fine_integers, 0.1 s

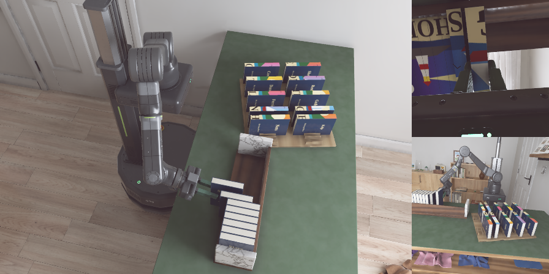R 415 -518 112, 96 0 -28, 0 100 0, 24. Base. Camera 531 -1148 1281, -14 59 -80, 97 23 0
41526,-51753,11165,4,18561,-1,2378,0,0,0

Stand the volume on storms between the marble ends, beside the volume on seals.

41846,-52267,10802,2,18509,-2,0,14,-8,4
